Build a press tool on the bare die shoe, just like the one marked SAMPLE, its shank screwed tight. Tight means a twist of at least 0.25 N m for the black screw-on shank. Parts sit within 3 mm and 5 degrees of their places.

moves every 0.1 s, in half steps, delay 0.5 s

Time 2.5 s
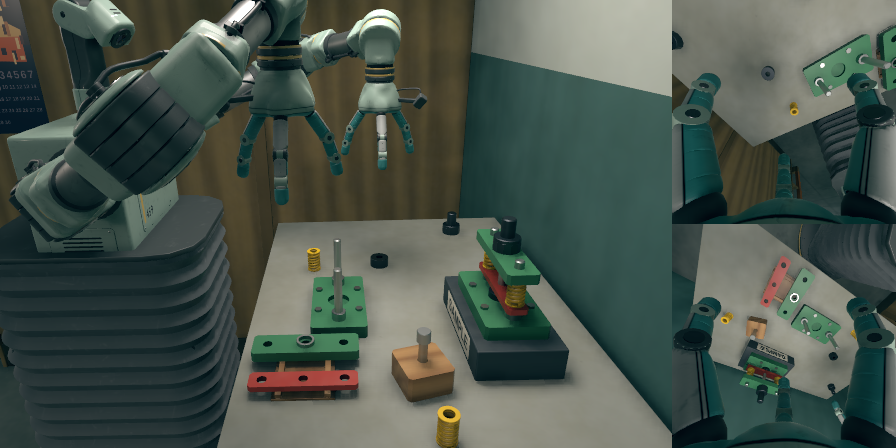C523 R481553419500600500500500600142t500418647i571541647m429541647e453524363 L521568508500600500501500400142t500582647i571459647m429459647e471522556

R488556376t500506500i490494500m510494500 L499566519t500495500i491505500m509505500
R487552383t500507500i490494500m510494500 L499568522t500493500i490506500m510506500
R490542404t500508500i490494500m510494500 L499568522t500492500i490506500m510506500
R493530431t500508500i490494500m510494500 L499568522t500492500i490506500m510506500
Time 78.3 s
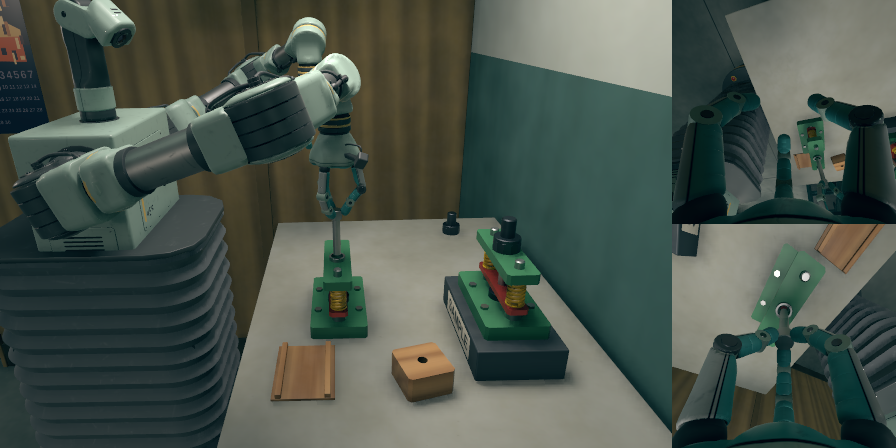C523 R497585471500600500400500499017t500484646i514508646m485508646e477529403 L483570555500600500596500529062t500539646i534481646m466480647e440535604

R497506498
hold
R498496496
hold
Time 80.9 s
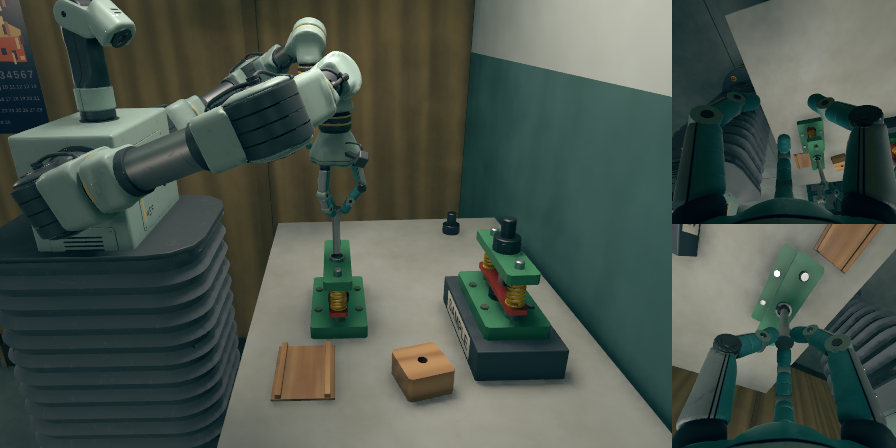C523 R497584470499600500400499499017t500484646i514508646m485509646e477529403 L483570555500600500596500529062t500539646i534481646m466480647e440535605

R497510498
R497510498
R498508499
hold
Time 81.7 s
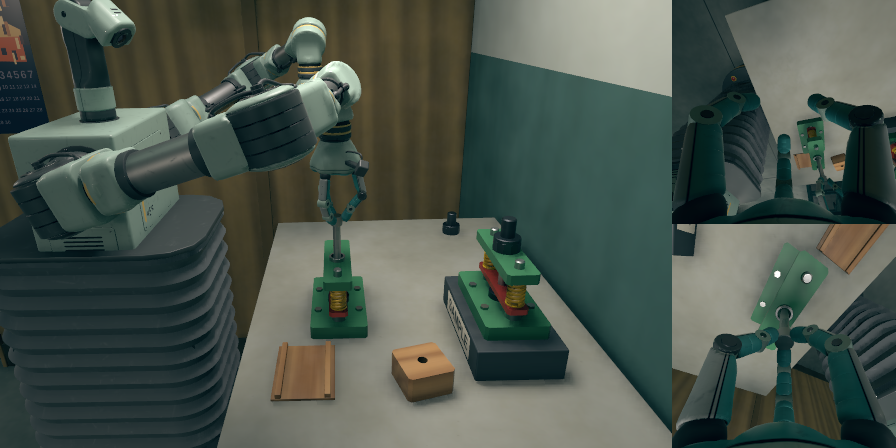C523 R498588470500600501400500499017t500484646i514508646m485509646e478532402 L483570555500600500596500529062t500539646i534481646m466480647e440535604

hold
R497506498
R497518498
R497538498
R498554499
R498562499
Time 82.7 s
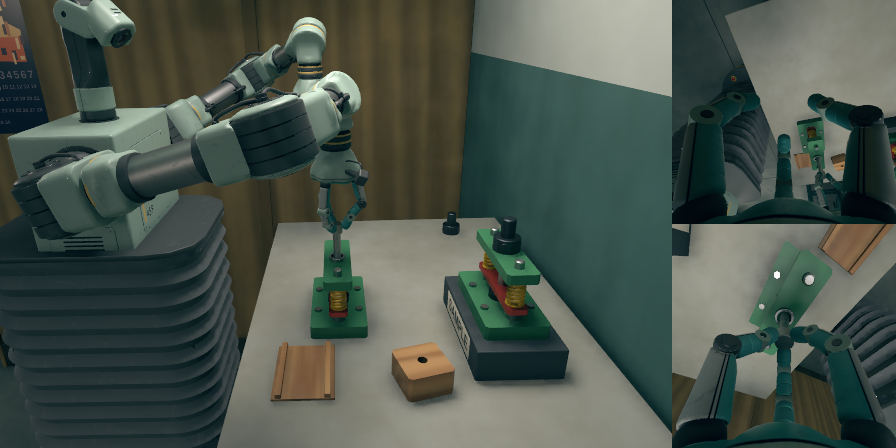C523 R498594470500600501400500499017t500484646i514508646m485509646e478534402 L483570555500600500596500529062t500539646i534481646m466480647e440535605

R497516498
hold
hold
hold
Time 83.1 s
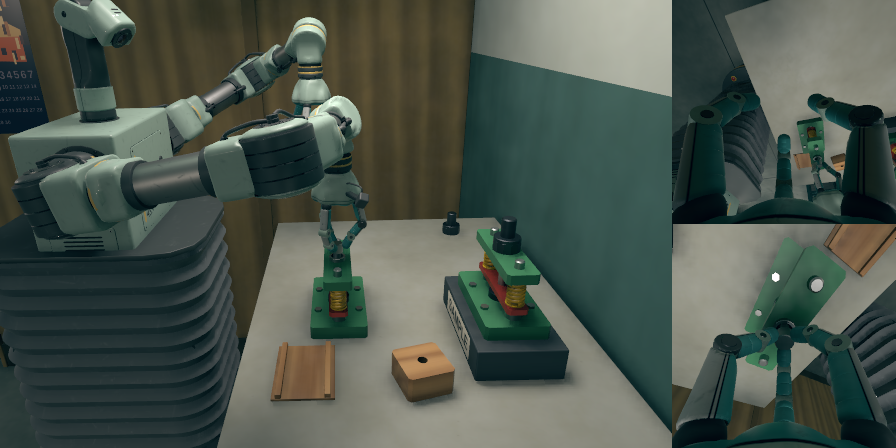C523 R498604470500600501400500499017t500484646i514508646m485509646e480541402 L483570555500600500596500529062t500539646i534481646m466480647e440535605

hold
Rt500507497i489495495m511495495
Rt500501500i499500500m501500500
Rt500499500i501501500m499501500
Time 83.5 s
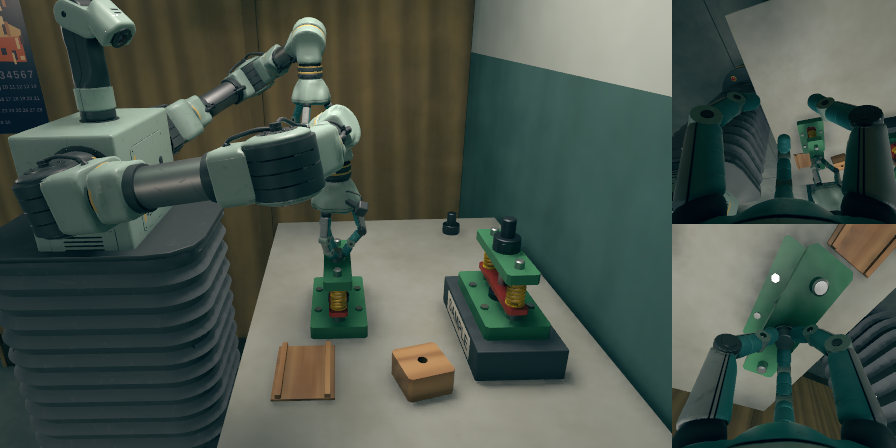C523 R497607470500600501400500499017t500484646i514508646m485509646e481544401 L483570555500600500596500529062t500539646i534481646m466480647e440535605

Rt500497500i502501500m498501500
R498484496t500496499i503501499m497501499
R496468492t500493500i506503500m494503500
R495444477t500494500
R488430455m497502500
R485424425498500499500t500498500m499501500
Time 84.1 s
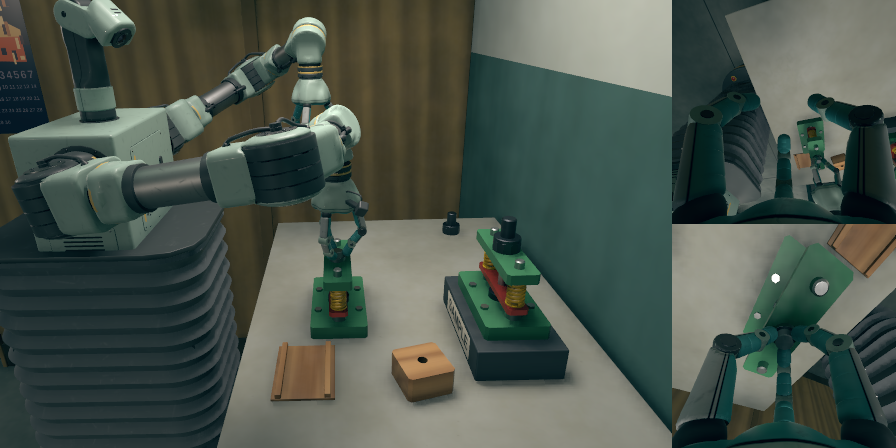C523 R498607470500600501400500499021t500483646i516510647m483510647e481544401 L483570555500600500596500529062t500539646i534481646m466480647e440535605

R479428402
R475434387
R473436380
R472438377
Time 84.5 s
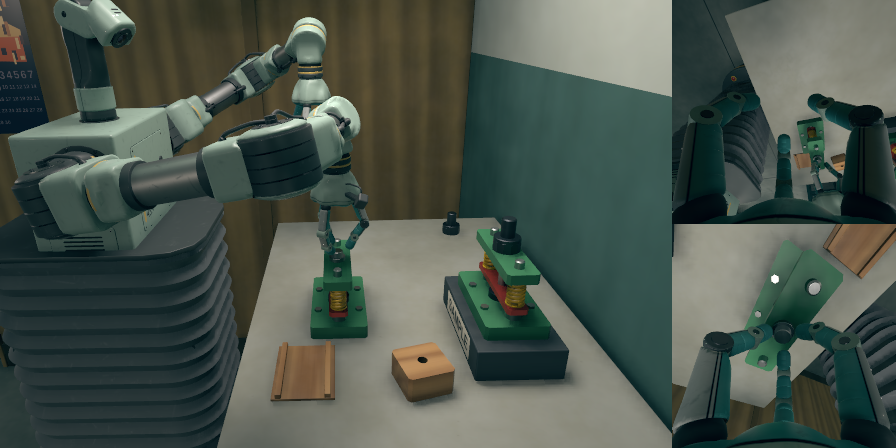C523 R497601469500600501400500499033t500476646i521512647m478512646e480541400 L483570555500600500596500529062t500539646i534481646m466480647e440535605

R472438377
R472438377
R473438380
R473440383
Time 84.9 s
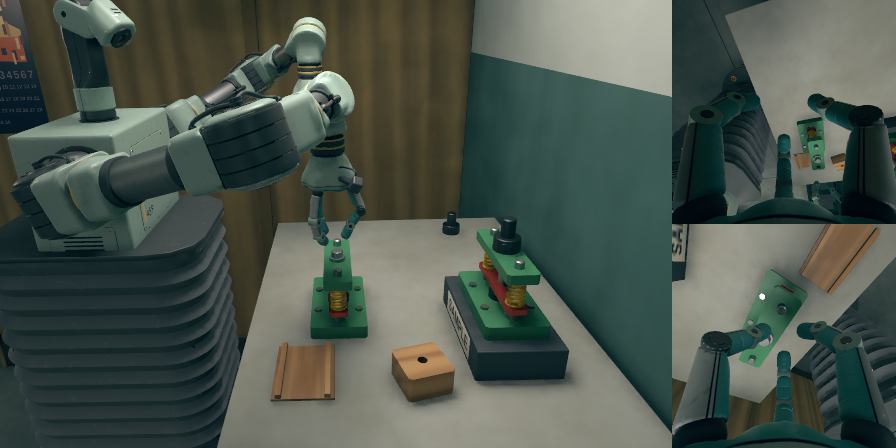C523 R494590453501600501400501499035t500474646i522513647m478513646e474533388 L483570555500600500596500529062t500539646i534481646m466480647e440535604

R476444389
R481454410
R485466435
R489480463
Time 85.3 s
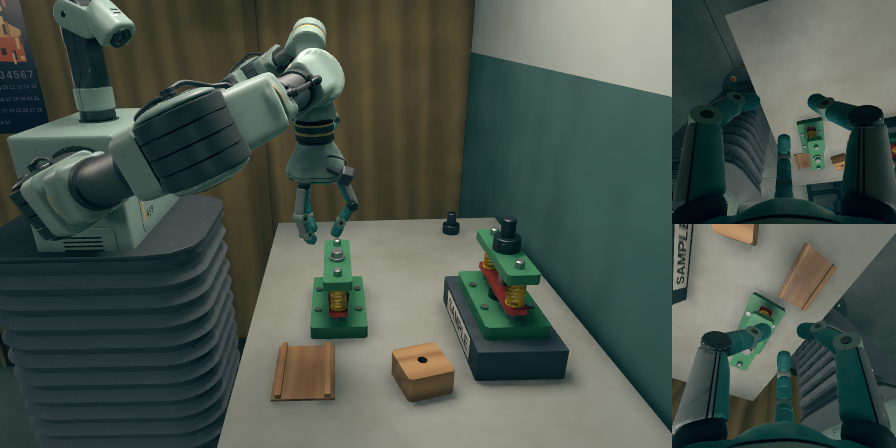C523 R490580433501600501400501499035t500474646i522513647m478513646e462528371 L483570555500600500596500529062t500539646i534481646m466480647e440535605

hold
hold
hold
hold
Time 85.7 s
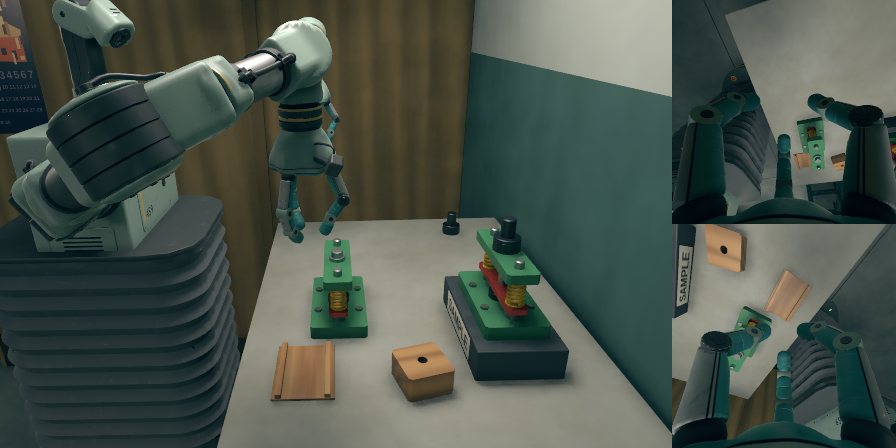C523 R487571416501600501400501499035t500474646i522513647m478513646e449525359 L483570554500600500596500529062t500539646i534481646m466480647e440536605

hold
hold
R499498502
hold
hold
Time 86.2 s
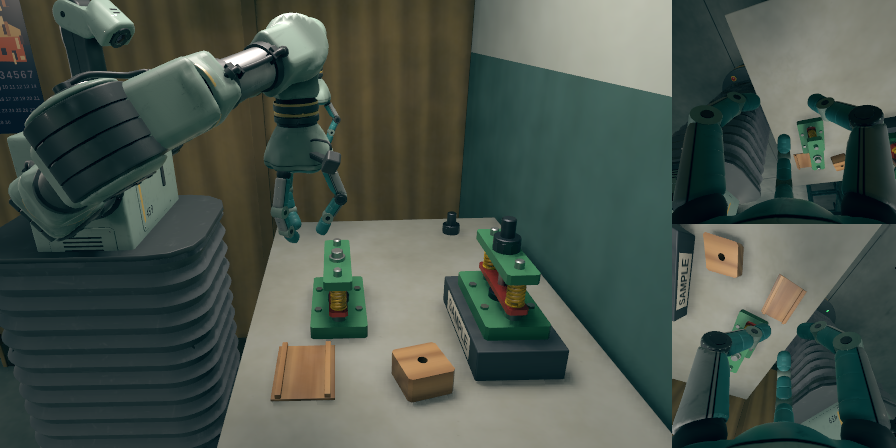C523 R486570413501600500400501499035t500474646i522513647m478513646e446525356 L483570555500600500596500529062t500539646i534481646m466480647e440535604

R497498500
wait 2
B499501497
R497498500 B498505490
B496511479
B493517467
B491522456
B490527447
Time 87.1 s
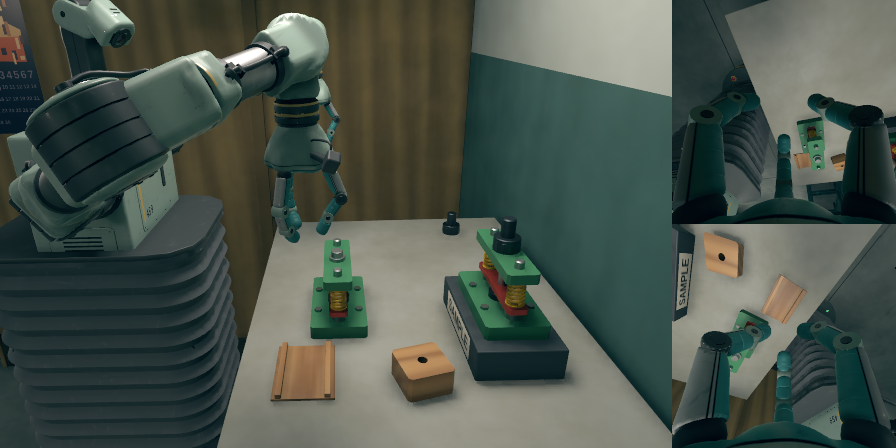C523 R486570413501600500400501499035t500474646i522513647m478513646e446525356 L483570555500600500596500529062t500539646i534481646m466480647e440535604

B488532439
B487535432
B486537426
B486539423
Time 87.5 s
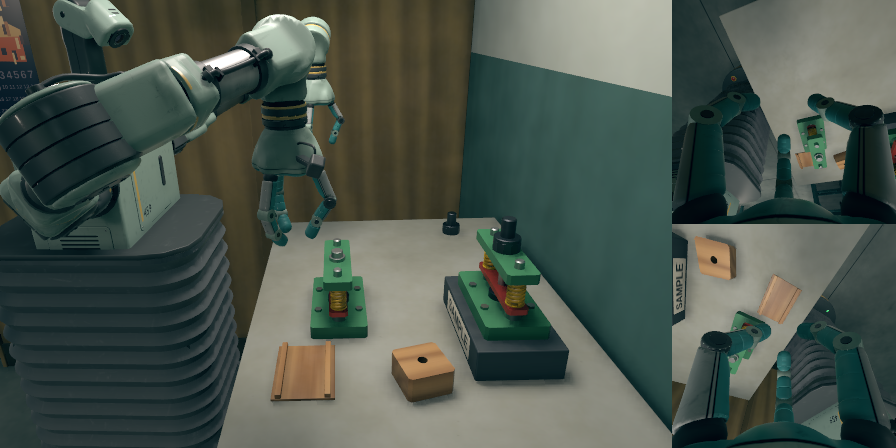C523 R481570410500600501400500505035t500474646i522513647m478513646e437525357 L486570552500600500597500524062t500539646i534481646m466480647e445535605

B486541421
B486541421
B485540423
B486538427
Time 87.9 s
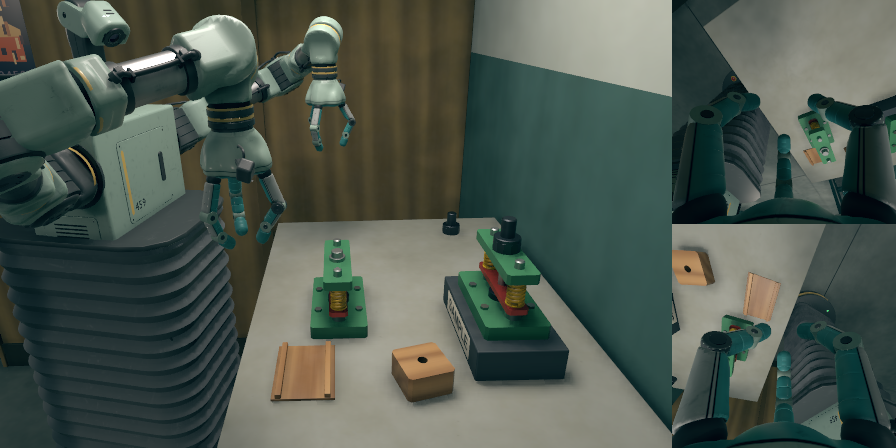C523 R463570408501600500403501522035t500474646i522513647m478513646e410525363 L493570546500600500600500506062t500539646i534481646m466480647e463535605

B487535432
B489531438
B490527446
B491522456
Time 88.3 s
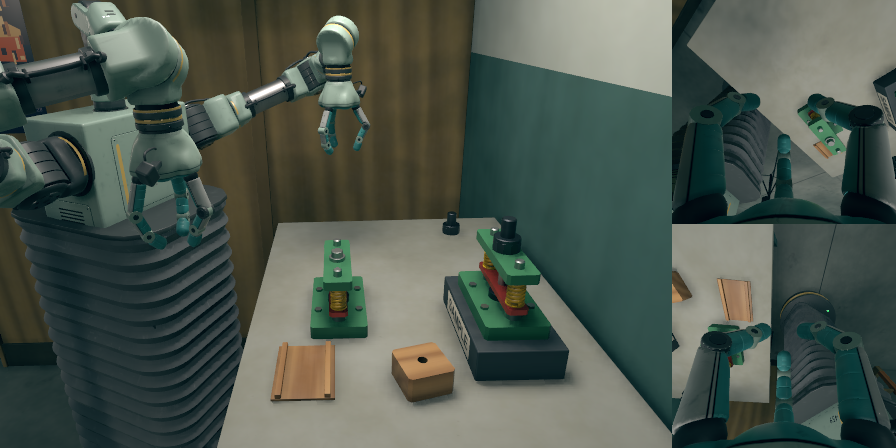C523 R439570409501600500410501544035t500474646i522513647m478513646e378525377 L501570536500600500598500483062t500539646i534481646m466480647e485535600

B493517466
B495511477
B498506489
hold
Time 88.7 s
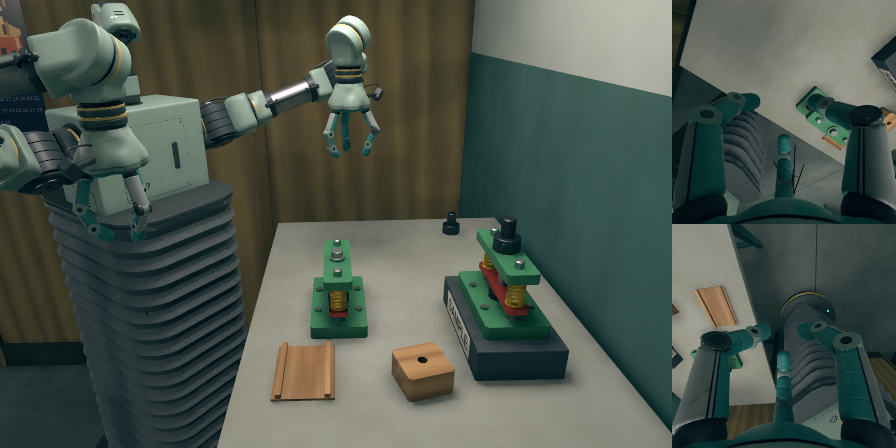C523 R419570415501600500421501562035t500474646i522513647m478513646e352525395 L506570527500600500593500463062t500539646i534481646m466480647e504535592

hold
hold
hold
hold
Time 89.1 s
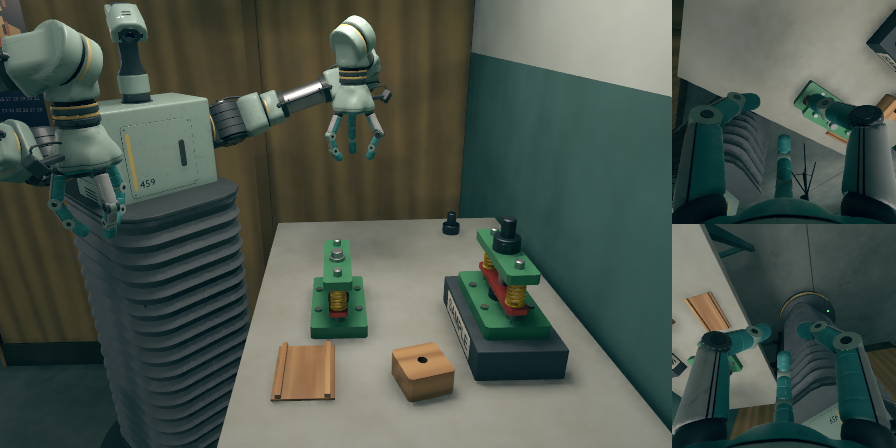C523 R410570419501600500429501570035t500474646i522513647m478513646e341525407 L507570521500600500588500453062t500539646i534481646m466480647e512535586

hold
hold
hold
L509504509500498500500
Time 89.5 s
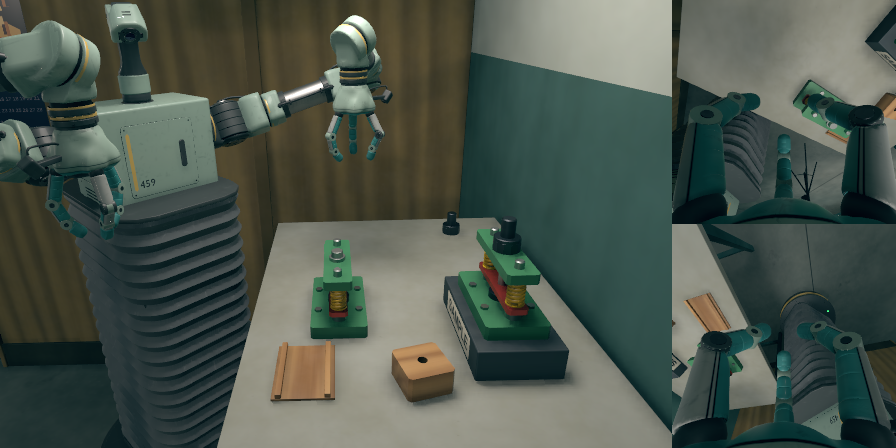C523 R409570418500600500429500570035t500474646i522513647m478513646e341525407 L508570520500600500588500452062t500539646i534481646m466480647e513535586

L522512518500494500500
L545528537500490500500
L566540552500486500500
L583550566500482500500
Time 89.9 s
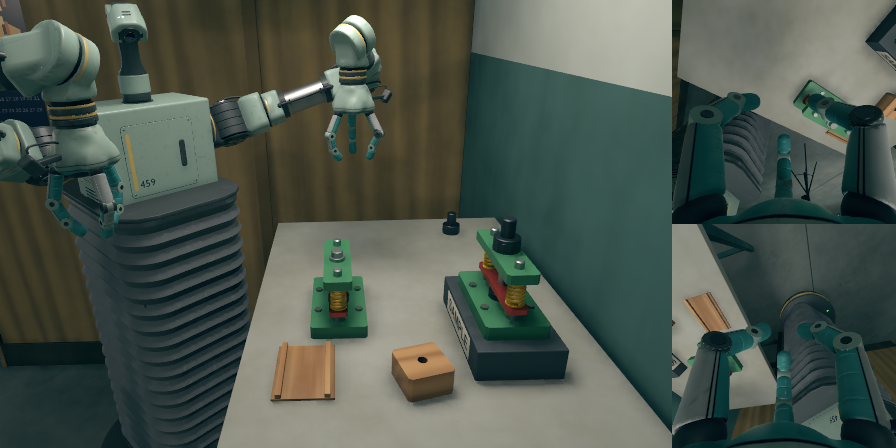C523 R409570419501600500429501570035t500474646i522513647m478513646e340525407 L507570520500600500588500453062t500539646i534481646m466480647e513535586

L591556572500480500500
L595558573501480498500
L595558573501480498500
L594558572500480497500
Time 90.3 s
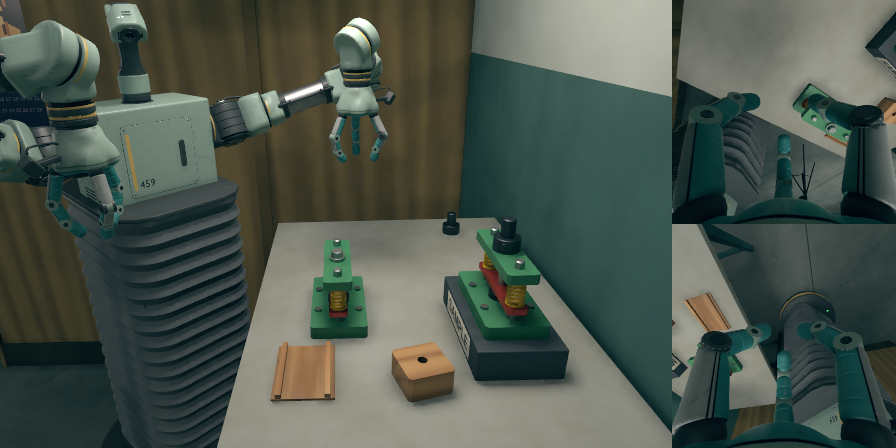C523 R409570418501600500429501570035t500474646i522513647m478513646e340525407 L511572522500600500589500455062t500539646i534481646m466480647e513537589

L593558573500478497500
L594558574500478497500
L594558574501478498500
L595560573500480500500
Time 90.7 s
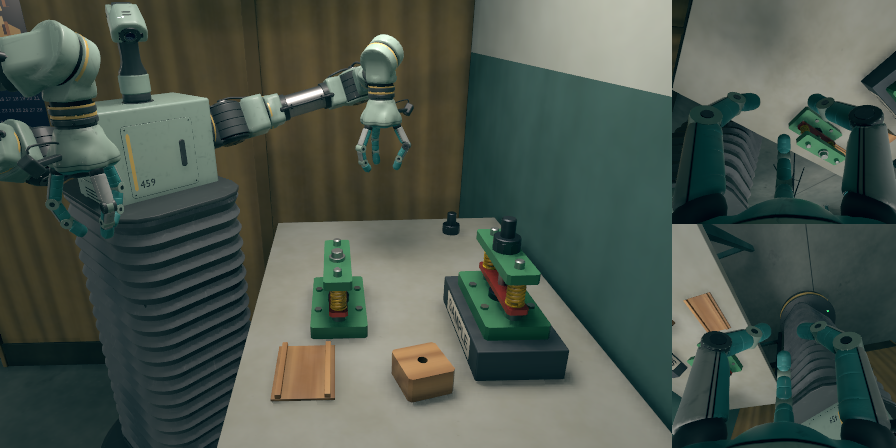C523 R409570419501600500429501570035t500474646i522513647m478513646e340525407 L525581533499600500593501465062t500539646i534481646m466480647e511543599

L595558573500480500500
L595558573501480498500
L594556572501480498500
L591556569501480498500
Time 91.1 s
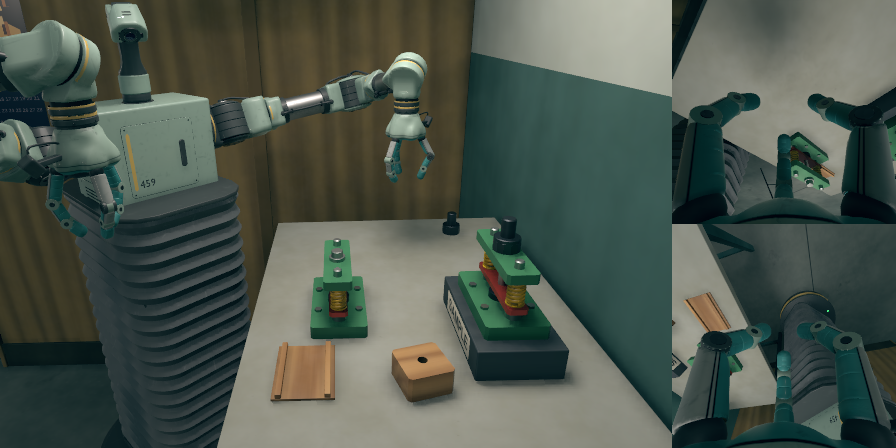C523 R409570419501600500429501570035t500474646i522513647m478513646e340525407 L541591545500600500597500476062t500539646i534481646m466480647e509549606

L586554566500480497500
L569548554500484497500
L550540540500488497500
L527528521
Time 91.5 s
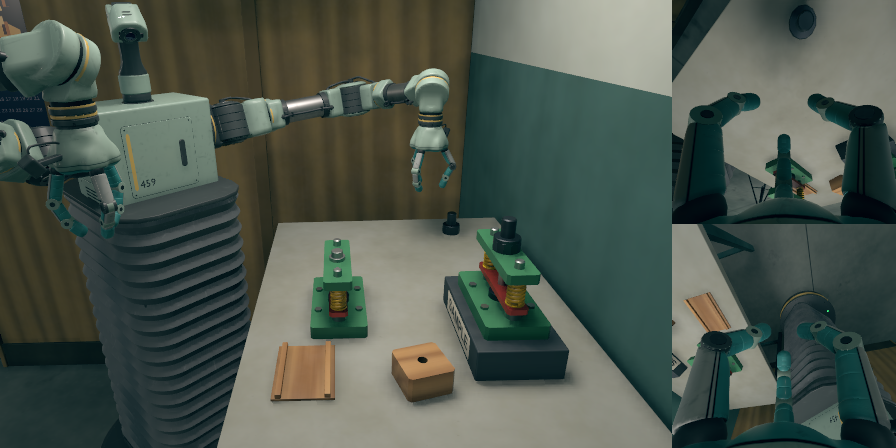C523 R409570419501600500429501570035t500474646i522513647m478513646e340525407 L558601557499600500599501488062t500539646i534481646m466480647e509553607

L510516510
hold
L497500500
hold
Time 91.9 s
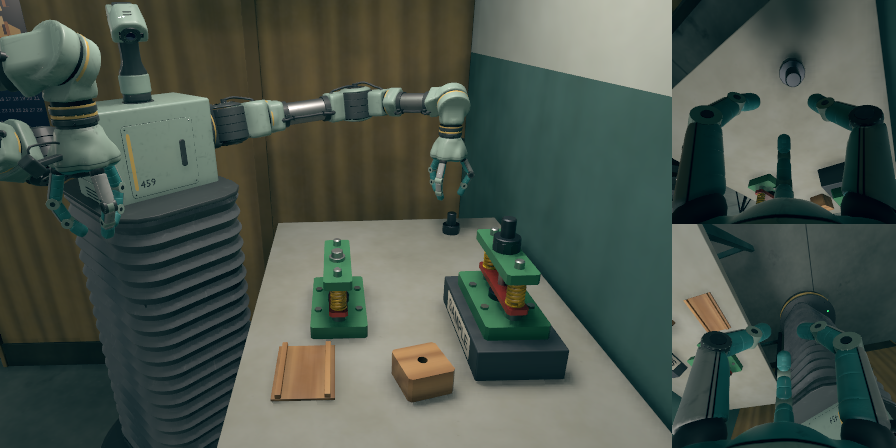C523 R409570419501600500429501570035t500474646i522513647m478513646e340525407 L572611568499600500600501499062t500539646i534481646m466480647e511556603

hold
hold
hold
L497496498
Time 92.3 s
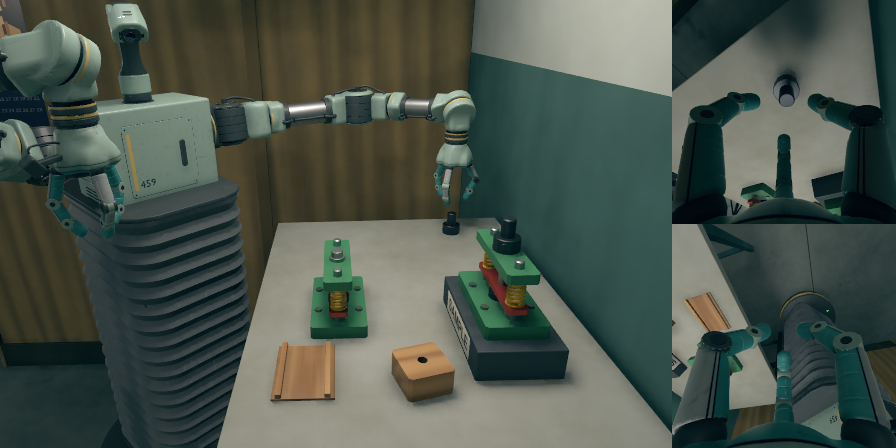C523 R409570419501600500429501570035t500474646i522513647m478513646e340525407 L576615571500600500600500501062t500539646i534481646m466480647e512557601

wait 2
L497506498
L497518498
L498538496501500498500
L499554494
L500566497
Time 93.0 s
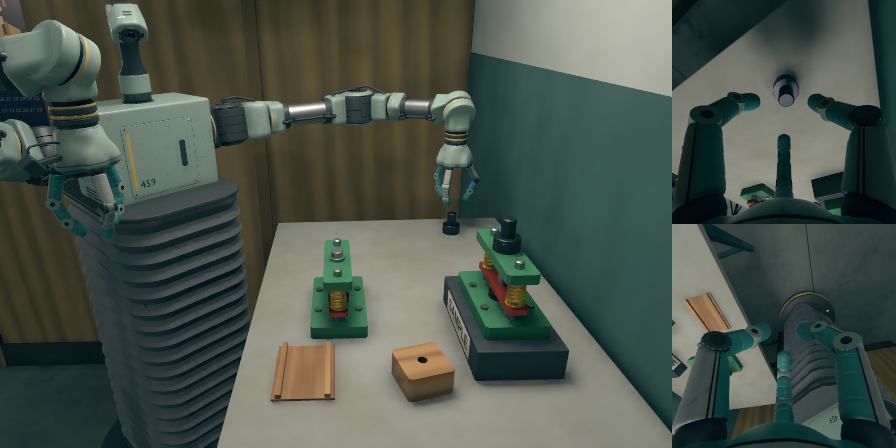C523 R409570419501600500429501570035t500474646i522513647m478513646e340525407 L576615571500600500600500501062t500539646i534481646m466480647e512557601

L500570497
L498566499
L496560499
L496544499
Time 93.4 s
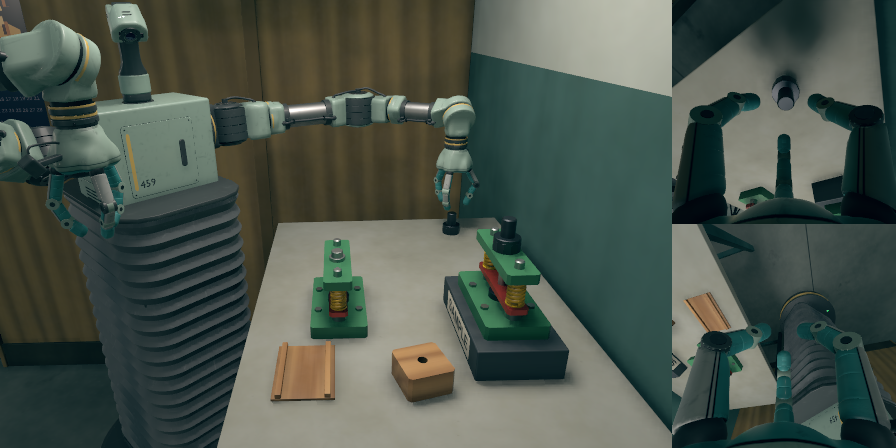C523 R409570419501600500429501570035t500474646i522513647m478513646e340525407 L576620570500600500600500501062t500539646i534481646m466480647e512559600

L496528502
L497512500
hold
hold
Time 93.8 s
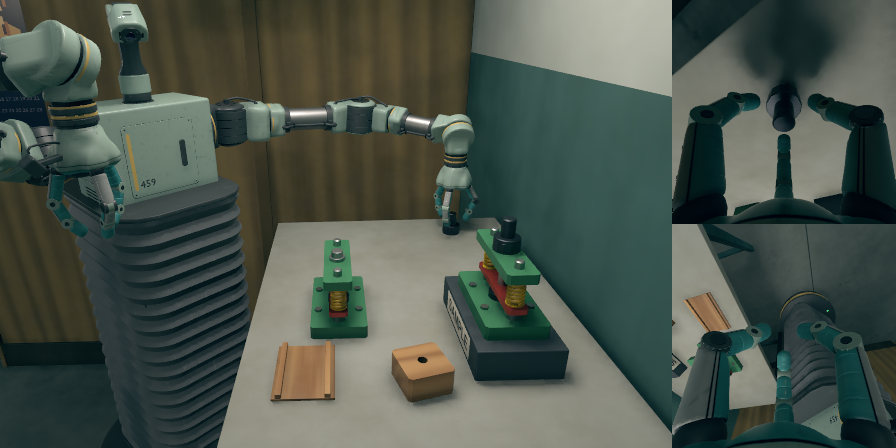C523 R409570419500600500429501570035t500474646i522513647m478513646e340525407 L577631570500600500600500501062t500539646i534481646m466480647e513563599

hold
Lt500496500i497502500m504502500
Li496502500m505503500
Lt500496500i496502500
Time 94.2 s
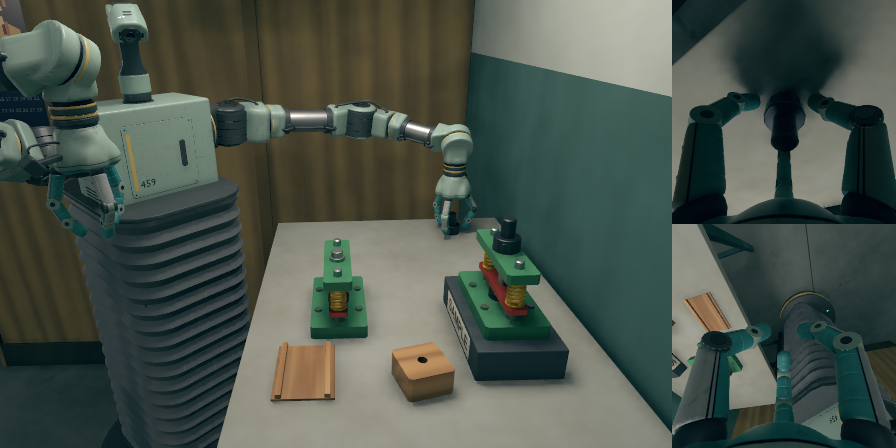C523 R409570419501600500429501570035t500474646i522513647m478513646e340525407 L577637570500600500600500501062t500539646i534481646m466480647e513566599

Lt500496500i496502500m505503500
Lt500496500i496502500m505503500
Lt500496500i496502500m505503500
Lt500496500i496502500m505503500
Lt500501500i496502500m505503500
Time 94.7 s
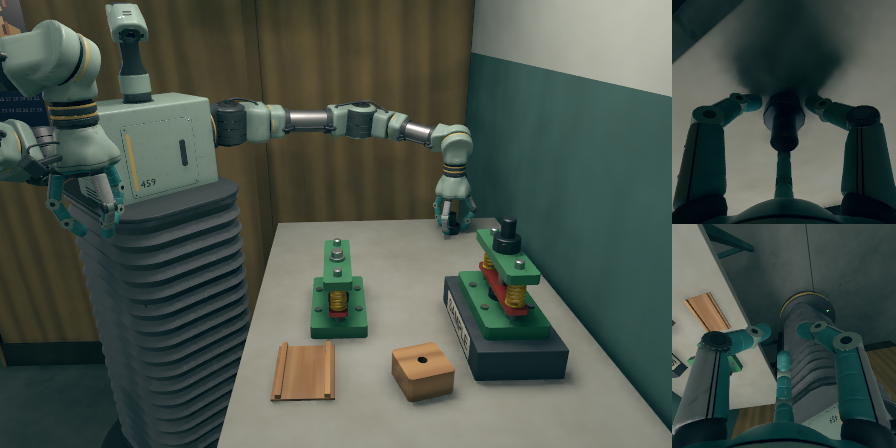C523 R409570419501600500429501570035t500474646i522513647m478513646e340525407 L577637570500600500600500501055t500535646i531482646m469482647e513566599

Lt500499500i499501500m502501499
Lt500488496i486508494m515508493
L497498500t500477491i473515486m527515485
Lt500471486i466520478m534520477
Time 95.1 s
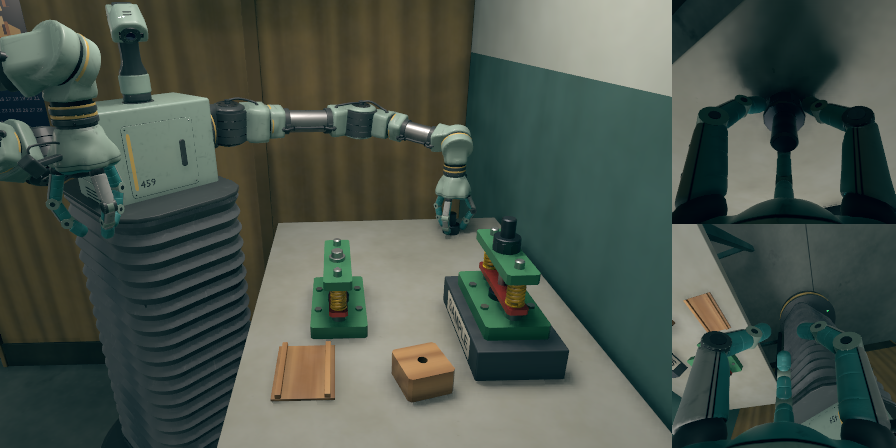C523 R409570419501600500429501570035t500474646i522513647m478513646e340525407 L577637570500600500600500501045t500531646i527484646m475485647e513566599

L497494500
L496480499
L492462497500498500500i467519479
L483440483500494500500
L470426466500490500500
L450424440500482500500
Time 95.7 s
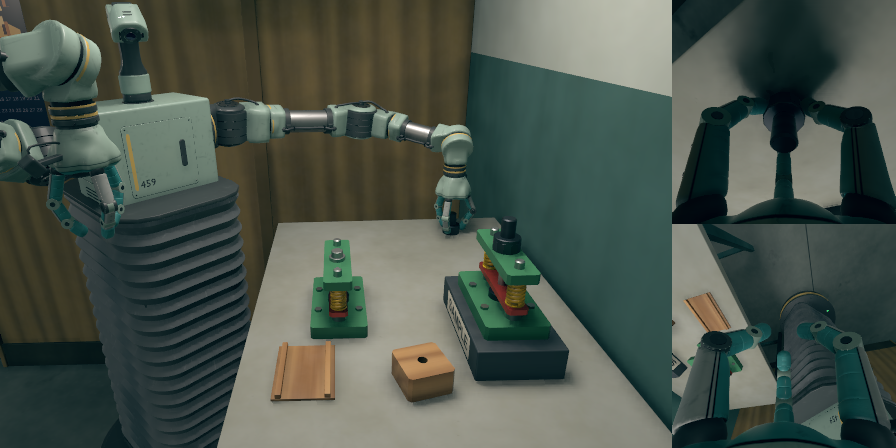C523 R409570419500600500429501570035t500474646i522513647m478513646e340525407 L577637570500600500600500501040t500529646i525486646m478487646e513566599

L430434419500476500500
L417446402500470500500
L411454395500468500500
L408456391500466500500e509484474
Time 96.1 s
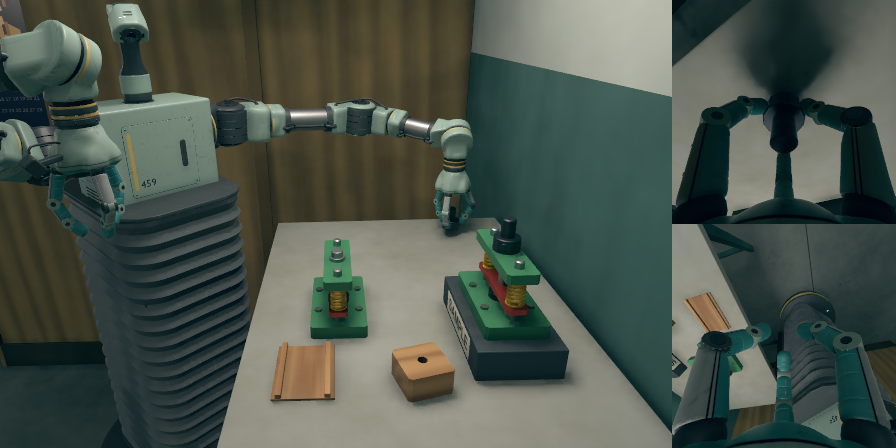C523 R409570419500600500429500570035t500474646i522513647m478513646e340525407 L576632569500600500600500503040t500529646i525485646m478487646e512565600

L408458391500466500500
L408458391499466502500
L408458391499468502500
L408458391499468502500
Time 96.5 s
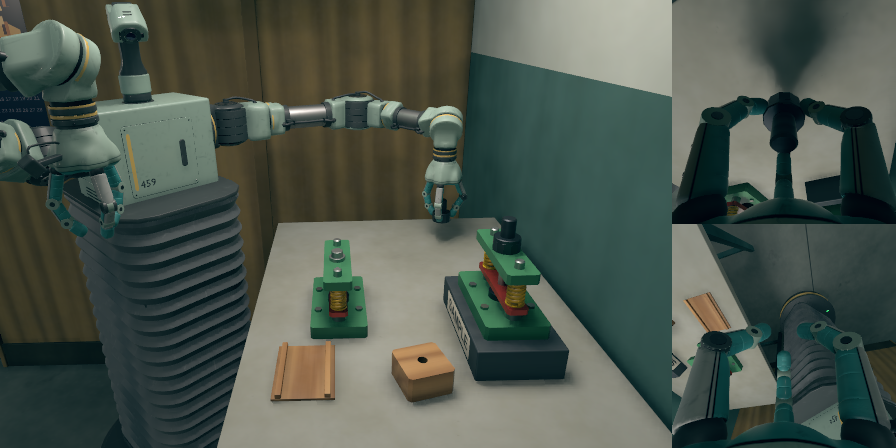C523 R409570419500600500429501570035t500474646i522513647m478513646e340525407 L565622555501600500599499517040t500528646i525485646m477487646e511561602

L408458391500466500500
L408458391500466500500
L407458392499466502500
L408458391499466502500
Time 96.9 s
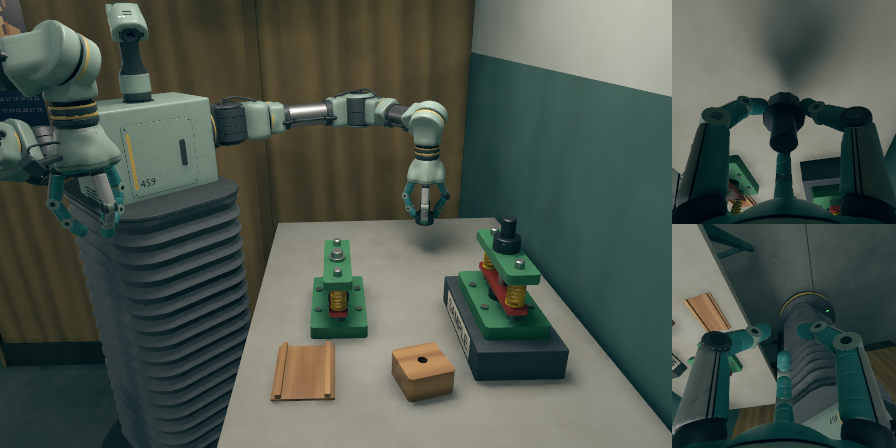C523 R409570419500600500429500570035t500474646i522513647m478513646e340525407 L551616537501600500594499535040t500528646i525485646m477487646e513559598

L407458392499466502500
L408458391500466500500
L408458391500468500500
L410458392500468500500
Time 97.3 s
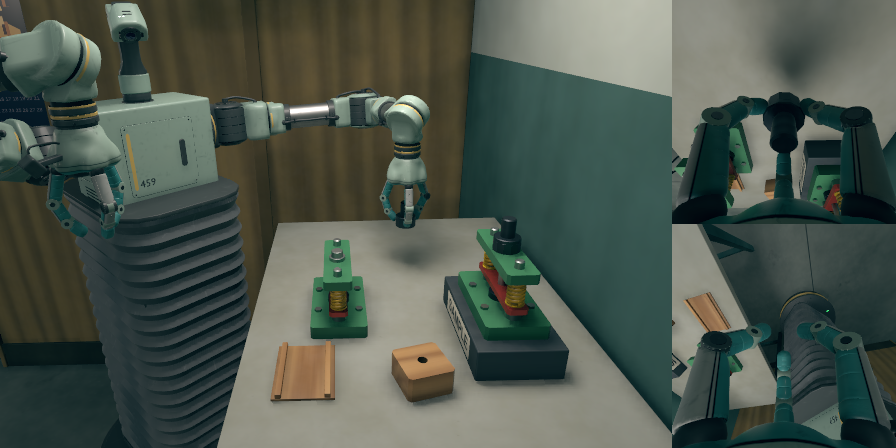C523 R409570419500600500429500570035t500474646i522513647m478513646e340525407 L536610519501600501585499552040t500528646i525485646m477487646e516557588

L409460393500466500500
L409466393500466500500
L412474396499468502500
L423488411499472502500
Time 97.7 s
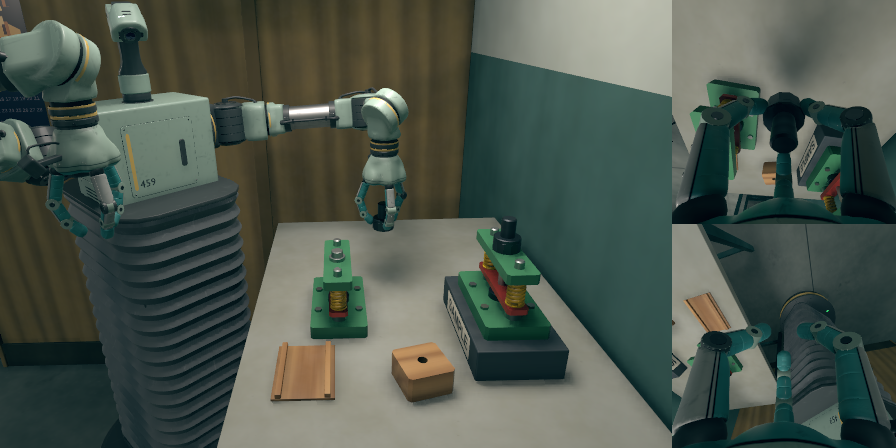C523 R409570418500600500429501570035t500474646i522513647m478513646e340524407 L521603501500600500574499568040t500528646i525485646m477487646e518556573

L439500430499478502500
L461510458500486500500
L479510478
L492506494
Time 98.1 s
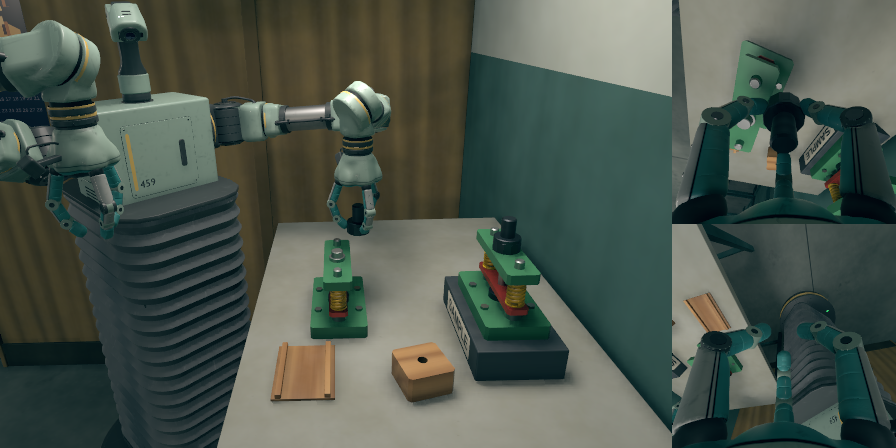C523 R409570418501600500429501570035t500474646i522513647m478513646e340524407 L507598483500600501559499580040t500528646i525485646m477487646e517554553

hold
hold
hold
hold
